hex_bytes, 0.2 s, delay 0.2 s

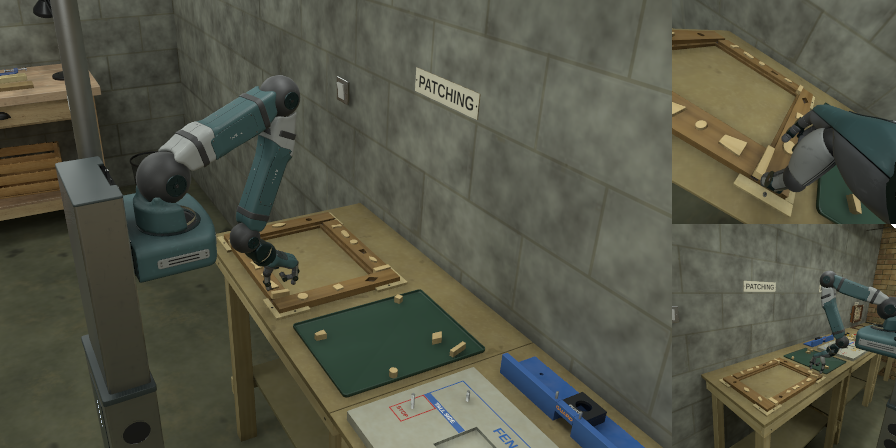R -146 1004 1600, -10 97 20, 90 0 43, 37, tips 15 11 124, 15 82 125, 6 43 74. Base. Camera 1073, 0 46 89, 100 0 0

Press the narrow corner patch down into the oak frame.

8468C48108008008009D8800800800800800800800800800800800800
